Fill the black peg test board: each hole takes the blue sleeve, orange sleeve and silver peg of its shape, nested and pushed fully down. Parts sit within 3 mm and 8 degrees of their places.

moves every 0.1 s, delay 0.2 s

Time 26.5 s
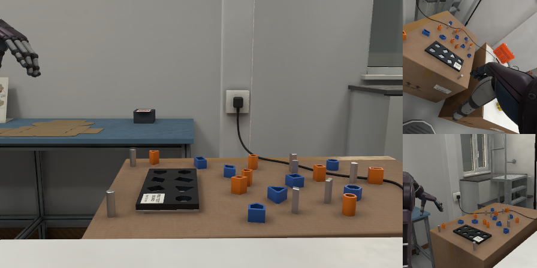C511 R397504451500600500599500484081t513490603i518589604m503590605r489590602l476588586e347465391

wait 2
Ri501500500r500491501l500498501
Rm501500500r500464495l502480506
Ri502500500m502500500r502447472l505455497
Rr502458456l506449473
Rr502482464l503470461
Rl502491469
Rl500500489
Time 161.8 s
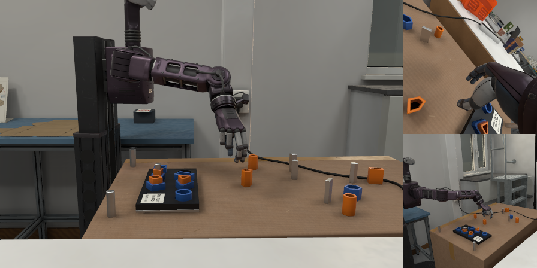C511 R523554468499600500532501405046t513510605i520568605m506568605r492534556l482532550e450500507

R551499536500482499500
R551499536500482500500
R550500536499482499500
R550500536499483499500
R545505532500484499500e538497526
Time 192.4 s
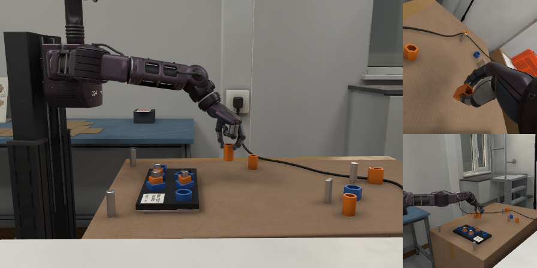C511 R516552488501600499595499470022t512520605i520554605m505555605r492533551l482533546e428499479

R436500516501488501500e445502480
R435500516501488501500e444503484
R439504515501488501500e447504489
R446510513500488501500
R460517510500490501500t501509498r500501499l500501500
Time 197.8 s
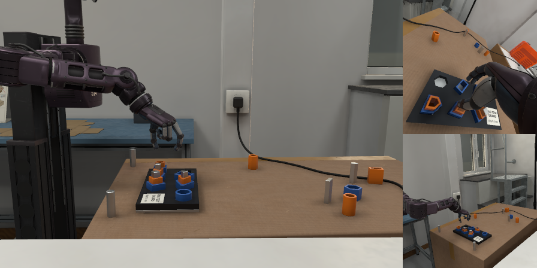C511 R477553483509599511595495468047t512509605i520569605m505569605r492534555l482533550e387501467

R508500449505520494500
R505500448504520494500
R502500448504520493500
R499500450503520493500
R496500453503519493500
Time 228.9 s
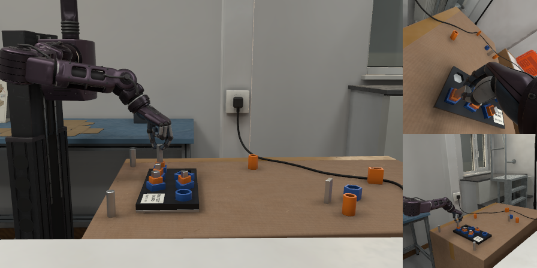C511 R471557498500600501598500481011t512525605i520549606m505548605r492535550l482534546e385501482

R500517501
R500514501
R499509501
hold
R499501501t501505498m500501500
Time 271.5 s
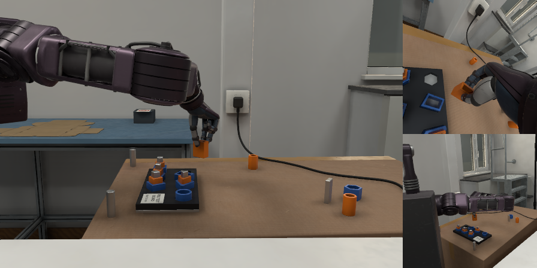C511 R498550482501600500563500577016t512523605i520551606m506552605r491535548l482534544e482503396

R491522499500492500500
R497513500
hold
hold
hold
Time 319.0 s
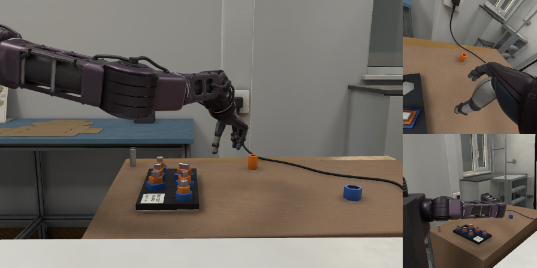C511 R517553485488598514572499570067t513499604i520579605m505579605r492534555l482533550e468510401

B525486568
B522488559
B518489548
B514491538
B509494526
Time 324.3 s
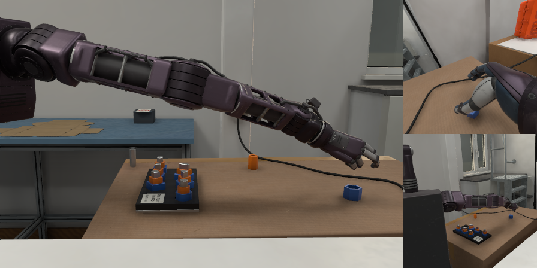C511 R593555459552564556573500432067t513499604i520579605m505579605r492534555l482533550e491509429

R498501500
R498508500e501506502
R498517501e501516502
R498524501e501524501
R498527501e500528501
R498524500e500527500
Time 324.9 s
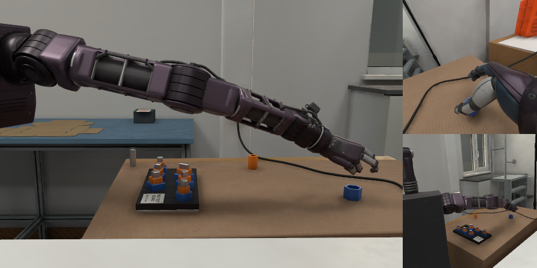C511 R593559459552564556573500432067t513499604i520579605m505579605r492534555l482533550e492511429

R498517500e500521500
R498508500
hold
hold
R497508500t500505500i500496500m500495500
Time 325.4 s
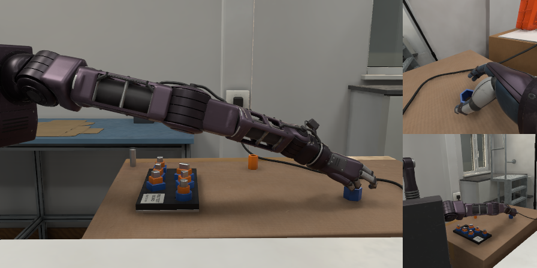C511 R593568459552564556573500432067t513499604i520579605m505579605r492534555l482533550e492521429

R496516501
R496520501t500505500i500496500m500495500
R497516501t499505500i500495500m500496500
R498509500t500505500i500498500m500498500
R498503500t500502500i500498500m500498500
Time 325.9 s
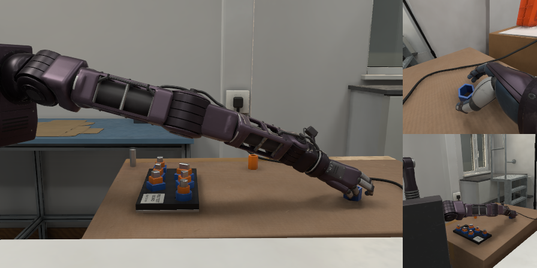C511 R593574459552564556573500432056t513505604i520574605m505573605r492534555l482533550e491525432

Rt500504500i500498500m500497500
Rt500499500i500499500m500499500
Rt500499500
Rt500505500i500495500m500495500
Rt500505500m500495500
Rt500505500i500495500m500495500
Rt500504500i500495500m500495500
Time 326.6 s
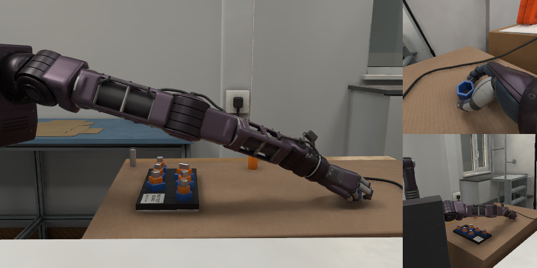C511 R593575459552564556573500432049t513509605i520570605m505570605r492534555l482533550e491526432

Rt500504500i500495500m500495500
Rt500504500i500495500m500495500
Rt500504500i500495500m500495500
Rt500501500i500499500m500499500
Rt500508499i500497499m500497499r500500499
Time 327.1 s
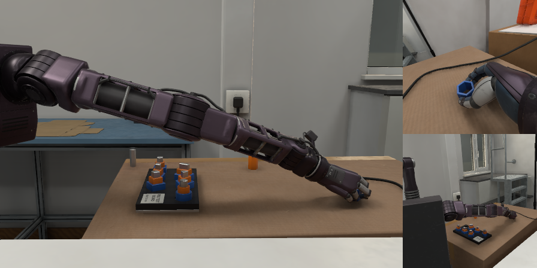C511 R593575459552564556573500432034t513515605i520562606m505561605r492534555l482533550e491526432

Rt501515497i499494499m500494498r500500497l500500498
Rt501519495i499492498m500492497l501500498
Rt501518496i499491498
R498498500t501519496i499489498m499490497r500500498l501500498
R498495500r500500498
R498493500i499490498r500500498l500500498
R498495500501500500500
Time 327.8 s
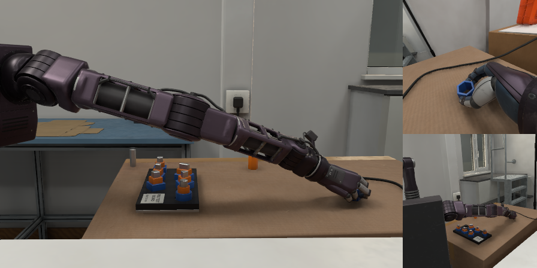C511 R593575459552564556573500432032t513517604i520561605m505561605r492534552l483533548e491526432

Rm500491497r500500498l500500498
R498499500
hold
R497498500r500501498l500501499
R498493500e500495501
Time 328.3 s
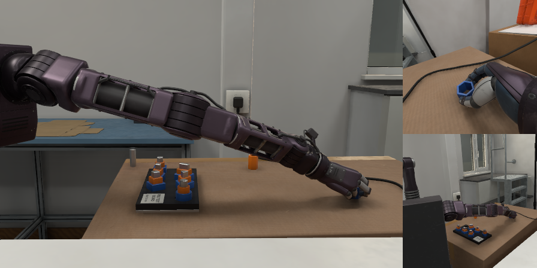C511 R593573459552564556573501432032t513516605i519560606m505560605r492534549l482533545e491525432

R498485500e500487502
R498476501e500478502
R497473500e500475500
R497474500e500475500
R498479500e500480502
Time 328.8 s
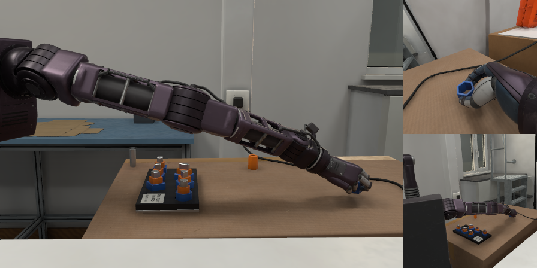C511 R593569459552564556573501432032t513516605i519560606m505560605r492535548l482534544e491520431

R498488501e499489503
hold
hold
hold
hold
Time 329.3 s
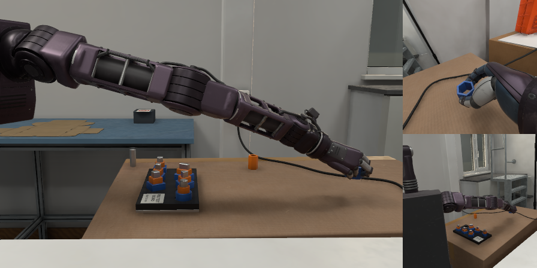C511 R593561459552564556573501432032t513516605i519560606m505560605r492535548l482534544e491512432

hold
R491499508
R482499517
R472498529
R465498536
R461499542
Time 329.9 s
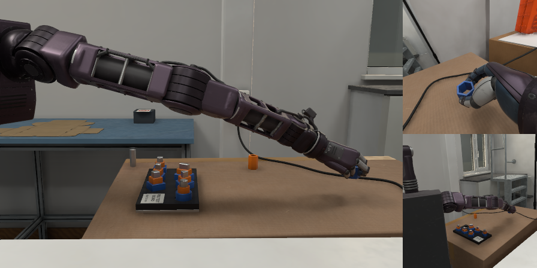C511 R591561462552564556573500432032t513516605i519560606m505560605r492535548l482534544e491511429

R459499545500500500500
R459500546
R460504545
R468516536
R478528524
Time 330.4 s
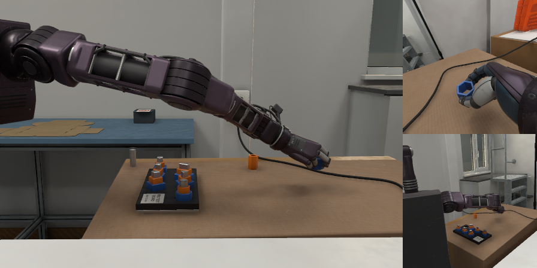C511 R574561480553564556572500431032t513516605i519560606m505560605r492535548l482534544e491509426

R488531512e498518514
R495525504e498511510
R499513501e499506506
hold
hold
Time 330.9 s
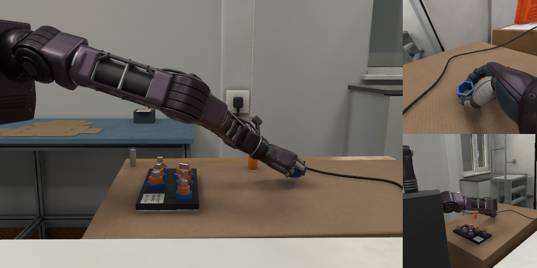C511 R565571491553564556573500431032t513516605i519560606m505560605r492535548l482534544e490517432

hold
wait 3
R500499499
hold
hold
hold
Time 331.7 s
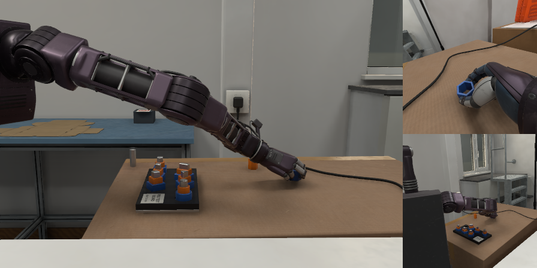C511 R565573491553564556573500431032t513516605i519560606m505560605r492535548l482534544e490517433

R498503501500500499500
R497506501501500498500
R497506501
R498503500
R499501500
hold
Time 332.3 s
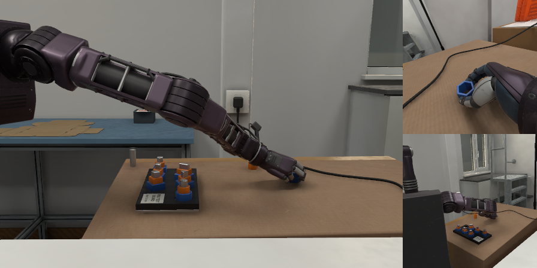C511 R565574491553563557573500431032t513516605i519560606m505560605r492535548l482534544e490519433

hold
Rt501515497i500493498m500493498r500501500l500501499
Rt500505499i500497499m500498499l500501500
Rt500499500i500501500m500501500r500499500l500500501
Rt500497500i499503500m500503500r500499500l500499501
Rt500495500i500505500m500505500l500499500
Rt500486500i500515500m500515500r500500503l501499502
R499499500t500489500i500513500m500513500r500499503l501499503
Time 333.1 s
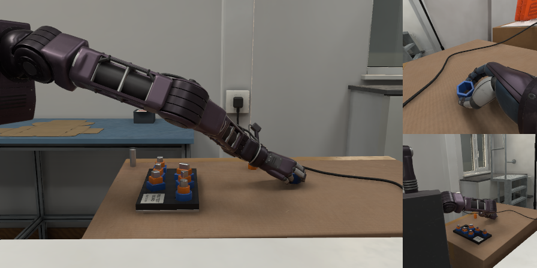C511 R565575491554563557573500431037t513513605i519563605m505563605r492534548l482534544e490519433

Ri500508500m500508500r500500506
Rt500499500
Rl500500501
R499497500r499500502l500500501
R499488500l500500501
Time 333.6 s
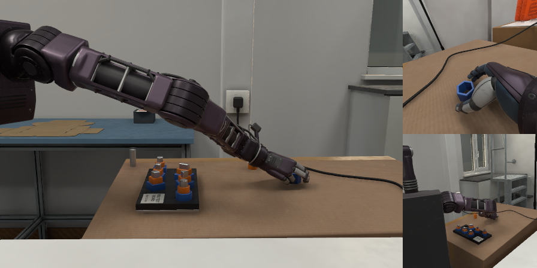C511 R565575491554563557573500431061t513502605i520576606m505576605r492534554l482533547e490519433

R499479500r500500501l500500501
R500477500497496502500l500500501
R500484500494491505500l500500502
R501491500491487507500
R501495500490485507500
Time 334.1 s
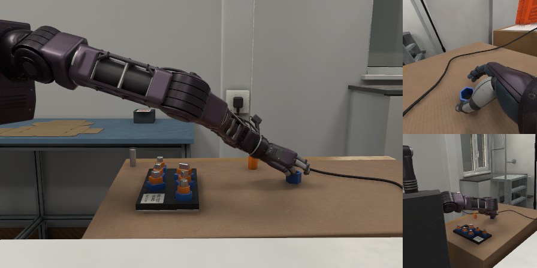C511 R565569491551565557575500433061t513503605i520576606m505576605r492534555l482533549e490516431

R501497500489484507500
R500497500488484507500
R501496501488484507500
R501497501487483506500
R501498502487483505500
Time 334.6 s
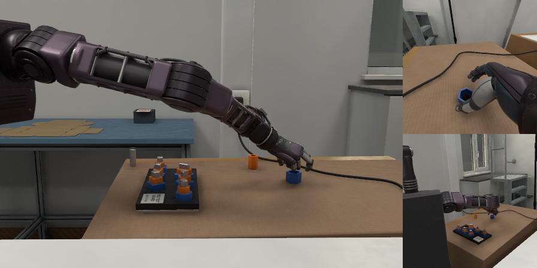C511 R565567491529579554588500453061t513503605i520576606m505576605r492534555l482533550e491510429

R500498502486483504500
R500497503486483504500
R500498502486483503500
R501498502486484502500
R501499502485484501500
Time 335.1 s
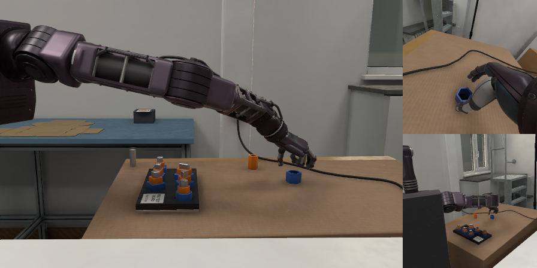C511 R565567491509591541598500479061t513503605i520576606m505576605r492534555l482533550e492509431

R500498503485483500500
R500499503486483500500
R499499503486483499500
R499499503486484498500
R499499503487485498500
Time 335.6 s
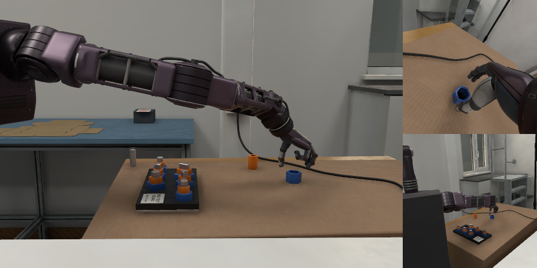C511 R566567492499598520600500505061t513503605i520576606m505576605r492534555l482533550e492510437

R499500501489487498500
R499502501492490498500
R498505500494493498500
hold
R498502500
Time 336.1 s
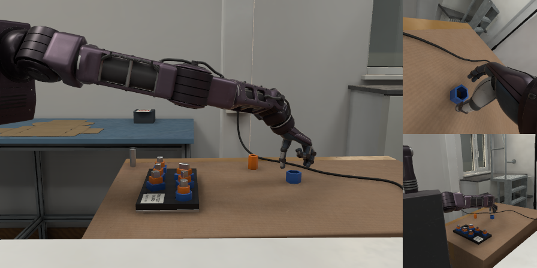C511 R566567492499600502597500526061t513503605i520576606m505576605r492534555l482533550e493510442

hold
hold
hold
R499505500t500503500i500496500m500495500
R499511500499500499500
R498513500t500503500i500496500m500495500
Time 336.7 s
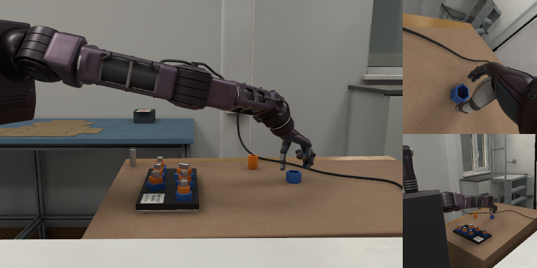C511 R566569492500600500596500528061t513503605i520576606m505576605r492534555l482533550e492511442

R498511500t500503500i500496500m500495500
R499506499500500500500t500503500i500496500m500495500
Rt500503500i500496500m500495500
Rt500503500i500496500m500495500
Rt500503500i500495500m500495500
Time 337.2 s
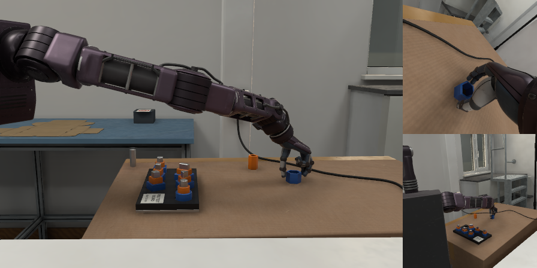C511 R566574492500600500596500528048t513507605i520569606m505567605r492534555l482533550e492513444

Rt500504500i500495500m500495500
Rt500504500i500494500m500495500
Rt500504500i500494500m500495500
Rt500505500i500494500m500495500
Rt500500499i500494500m500500499
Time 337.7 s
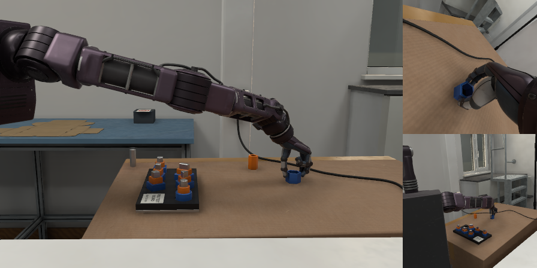C511 R566574492500600500596500528035t513512605i520560606m505559606r492534555l482533550e492513444

Rt500503499i500498499m500498499
Rt500509499i500497499m500496499r500500499l500500499
Rt501513499i500497499m500495499r500500497l501500498
R498493500500499500500
R498483500500498500500i499495499m500494498l501500498
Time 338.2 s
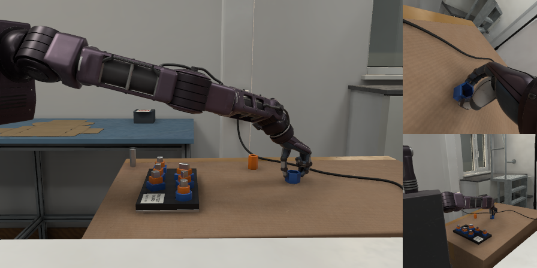C511 R566574492500600500596500528033t513512604i520558605m505558605r492534555l482533550e492513444

R495470501500494500500t501510499r500500498l501500498
R489458502500490500500r500500498e504479480
R477455506500487500500r500500498l500500498e503476473
R463459509500485500500
R451472512500484500500r500500498l500500498
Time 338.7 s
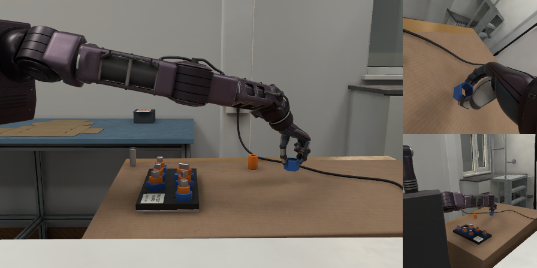C511 R564562493500600499593500536033t513513605i520558606m505558605r492534551l483533546e493509440

R444484514500483501500
R441494515500484501500
R440499516500484501500r499501499l500501499
R440500516500484501500
R439501516500483501500
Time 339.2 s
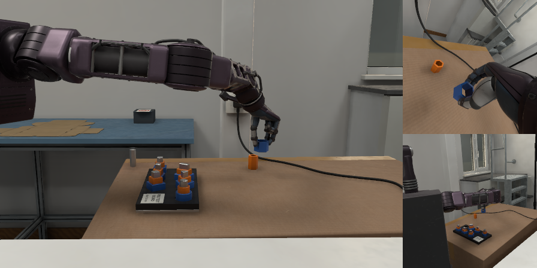C511 R541553499501600500581499558033t513513605i520558606m505558605r492534549l483533544e492500426

R441500516500484501500
R446500514500485501500t500510499r500501499l500501500
R455501512500488501500
R466501509500491501500
R479500506500494501500
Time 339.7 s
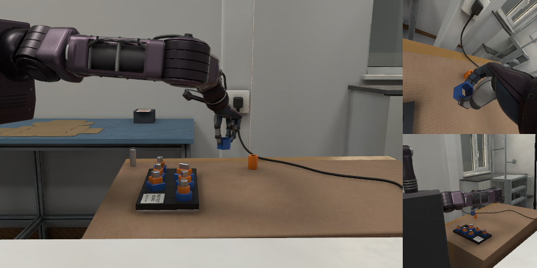C511 R515553506501600500564499577033t513513605i520558606m505558605r491535548l482534544e491498422

hold
R496500501
hold
hold
hold
B500500499
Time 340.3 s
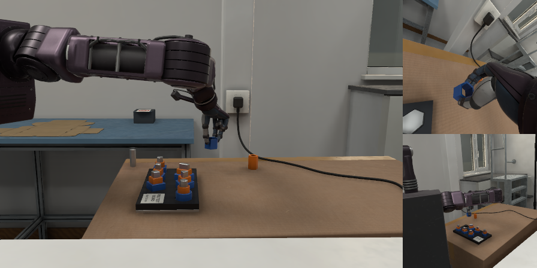C511 R508553508500600500559500581033t513513605i520558606m505558605r491535548l482535544e491499422

B502502489
B504505472
B507509454
R498499501 B509511442
B510511439
B508509447
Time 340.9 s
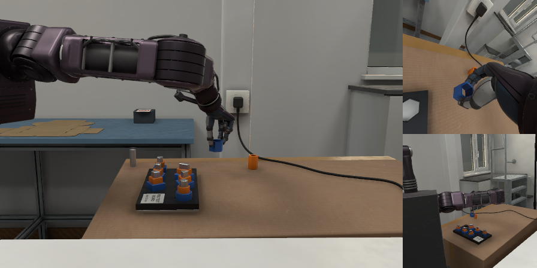C511 R512553499500600500566500575033t513513605i520558606m505558605r491535548l482535544e488499416

B506507464
B503503483
hold
hold
hold
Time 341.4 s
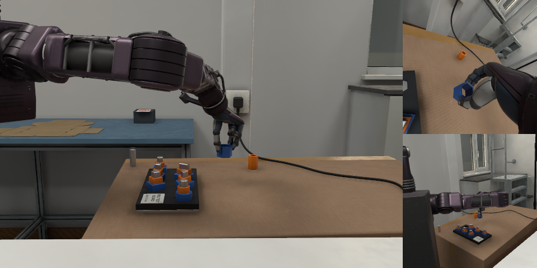C511 R516553484500600500575500566033t513513605i520558606m505558605r491535548l482535544e481499404

hold
hold
hold
hold
R489499505500497500500
R478499511500494500500
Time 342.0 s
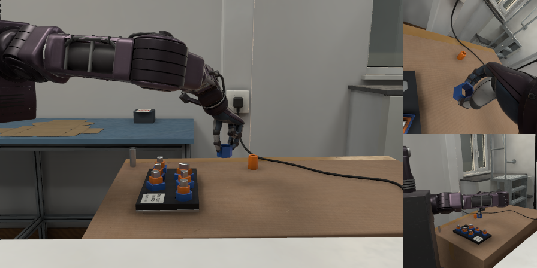C511 R516553484500600500575500566033t513513605i520558606m505558605r491535548l482535544e481499404

R464500519500490500500
R455501523500488500500
R448504527500485500500
R448509526500484500500
R457522522500485500500
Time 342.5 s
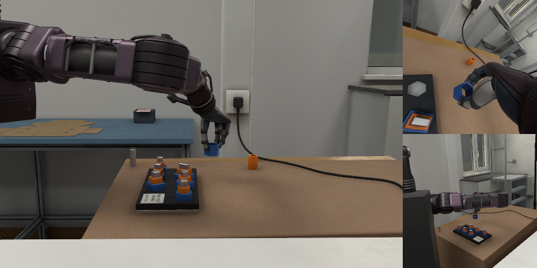C511 R506553490500600500568500574033t513513605i520558606m505558605r491535548l482535544e482501406

R470532515500487500500
R484533508500491501500
R493526503500494501500
R498515501
R499506500
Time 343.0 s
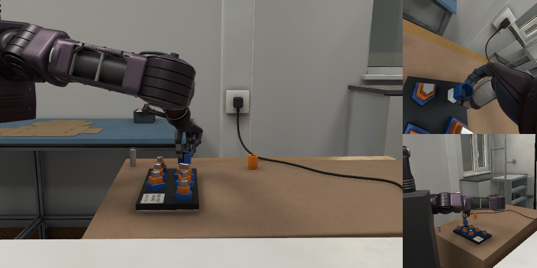C511 R489563499500600500550500587033t513513605i520558606m505558605r491535548l482535544e483508412

hold
hold
R500500501500499499500
R501501501499499498500
R501503501499499498500
R500504501
